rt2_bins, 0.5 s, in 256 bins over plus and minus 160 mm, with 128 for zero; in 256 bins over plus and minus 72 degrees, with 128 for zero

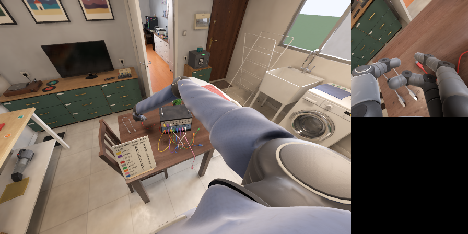R 1090 -238 865, 69 -21 -69, -65 -60 -47, 8, tips 0 -33 168, 15 21 178, -15 -25 119. Base. Camera 129 -50 1738, 61 -39 -69, -54 -84 0

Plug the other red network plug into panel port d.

0 127 129 77 103 135 140 242 128 128 128 128 128 128 128 128 128 128 128 128
